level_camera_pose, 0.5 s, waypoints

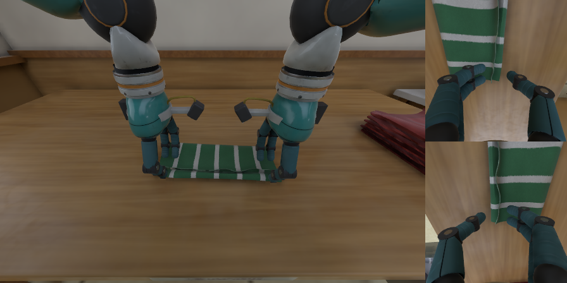R 116 215 199, 0 100 3, 1 -3 100, 37, tips 0 -27 146, 12 26 147, -12 27 147. L -96 215 209, 0 100 3, -4 3 -100, 37, tips 0 27 145, 12 -26 147, -12 -26 146. Base. Head 0 38. Camera 1058, 0 62 79, 100 0 0
R529554300500600503501497600037t500500500i500500500m500500500 L476554302500600503496503400037t500500500i500500500m500500500 B500500500 E500500

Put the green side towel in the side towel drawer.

R529560301500600506501494600036 L476560303500600506496506400037
